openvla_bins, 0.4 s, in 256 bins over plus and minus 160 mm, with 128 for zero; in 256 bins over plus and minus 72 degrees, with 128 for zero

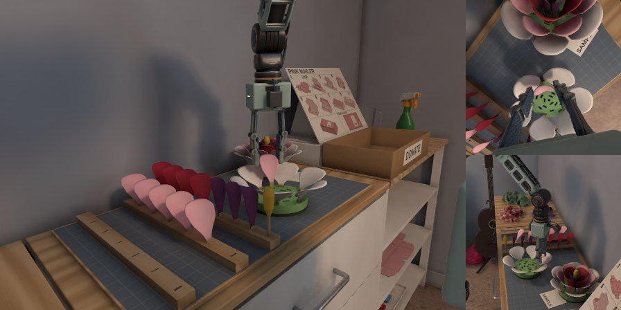R 89 2 767, 3 96 27, 96 -10 24, 50. Base. Camera 1108, -3 -97 -25

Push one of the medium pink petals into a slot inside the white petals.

128 138 134 121 128 128 92 128 128 128
